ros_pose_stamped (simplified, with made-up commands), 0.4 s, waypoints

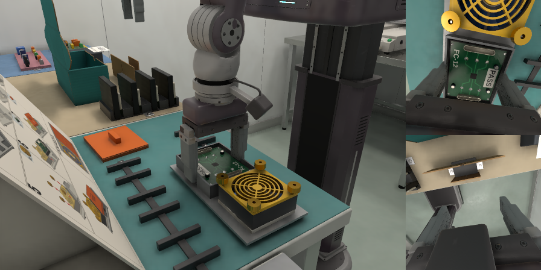R 323 -433 1059, 0 0 -100, 0 -100 0, 94. L 440 223 881, 1 0 -100, 100 0 1, 85. Base. Camera 698 618 1173, -46 -77 -45, -85 52 -2
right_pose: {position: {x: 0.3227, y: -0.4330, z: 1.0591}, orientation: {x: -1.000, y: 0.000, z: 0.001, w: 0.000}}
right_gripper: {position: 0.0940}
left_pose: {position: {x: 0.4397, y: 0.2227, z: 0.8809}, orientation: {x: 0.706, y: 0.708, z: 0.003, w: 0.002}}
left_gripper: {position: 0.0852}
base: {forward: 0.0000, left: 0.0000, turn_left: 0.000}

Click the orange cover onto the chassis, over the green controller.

right_pose: {position: {x: 0.3223, y: -0.4332, z: 1.0592}, orientation: {x: -1.000, y: 0.000, z: 0.001, w: 0.000}}
left_pose: {position: {x: 0.4397, y: 0.2224, z: 0.8795}, orientation: {x: 0.706, y: 0.708, z: 0.004, w: 0.003}}
left_gripper: {position: 0.0940}
base: {forward: 0.0000, left: -0.0001, turn_left: 0.000}
